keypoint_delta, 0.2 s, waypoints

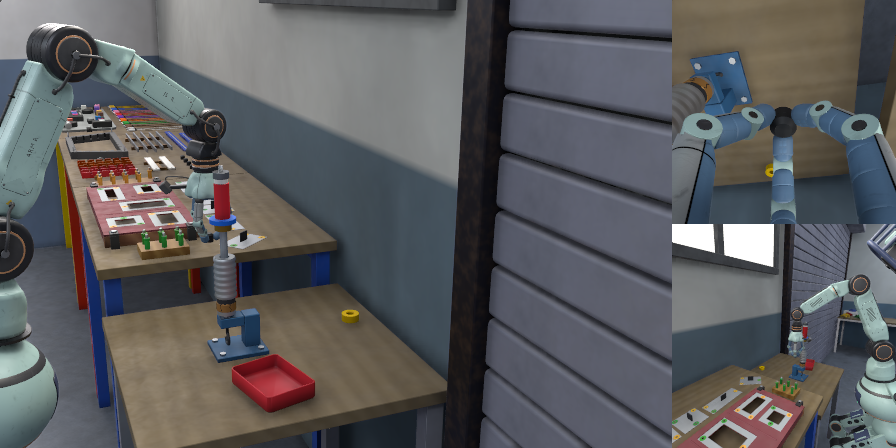R -288 525 1636, -1 100 -1, 28 1 96, 17, tips 0 -17 146, 14 7 145, -15 8 145. Base. Camera 753, 0 29 96, 100 0 0

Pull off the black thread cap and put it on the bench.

R499550520504500516500500484t500508496i492495496m509494496 B500500500
